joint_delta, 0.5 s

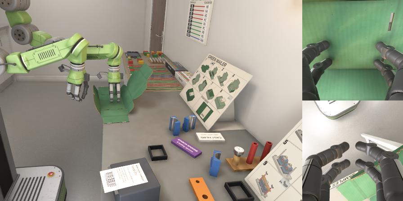R joints -4 -41 88 62 74 -148 4, 398 -122 939, -8 20 -98, 41 90 15, 10, tips 18 -13 146, 18 13 147, -18 13 146, -18 -13 146. L joints -18 13 47 37 40 -119 -29, 569 41 867, 1 -1 -100, -5 100 -1, 80, tips 19 48 147, 18 -48 146, -18 -47 146, -18 49 146. Torso joints 745. Base. Camera 539 -1066 1353, 20 89 -41, 98 -18 7

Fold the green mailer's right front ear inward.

R580548335572439614139501t500500500i500500499m500500499r500500500 L494506489496496504459500t500500500i500500501m500499500r500496501 T498 B500500500
